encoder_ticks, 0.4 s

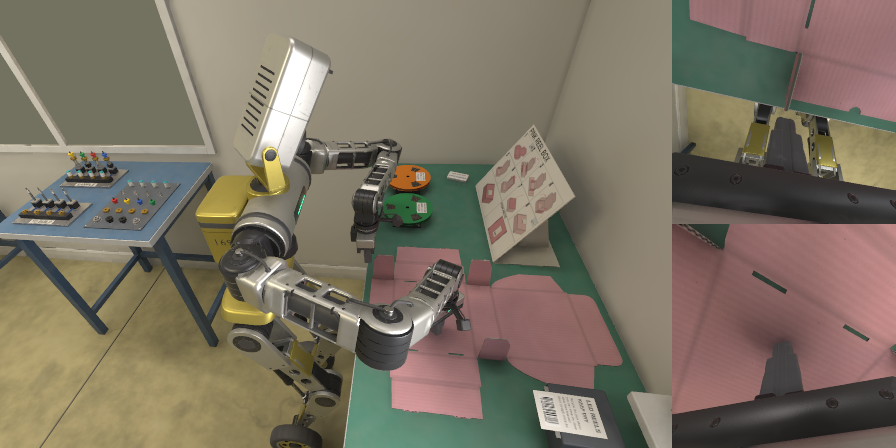R joints 92 28 -113 93 -89 68 -67, 454 -112 24, -1 0 -100, -75 -66 1, 0. L joints 75 30 -87 134 78 -96 102, 264 71 89, 0 0 -100, -2 -100 0, 0. Torso joints 407. Base. Camera 332 -671 858, -15 75 -64, 99 13 -8
3093,2362,762,3102,1035,2823,1290,0,2904,2395,1061,3576,2931,960,3205,0,407,0,0,2048

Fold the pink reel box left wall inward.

3064,2353,756,3081,1013,2802,1480,0,2901,2415,1069,3550,2932,978,3158,0,406,0,0,2048
